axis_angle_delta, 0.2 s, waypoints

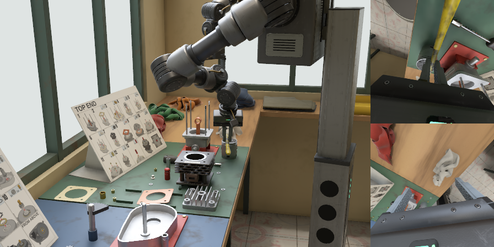R 490 -311 1089, 0 0 -100, -50 -86 0, 110. L 291 14 900, 14 -31 -94, 92 39 0, 11. Base. Camera -275 1542 1435, 42 -86 -28, -90 -44 -1

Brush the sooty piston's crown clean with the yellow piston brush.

right position: 0.0 0.0 0.0
left position: -1.3 0.8 -0.1; rotation: 0.83 0.55 0.05 0.1; gripper: 0.0
base: 0.0 0.0 0.0
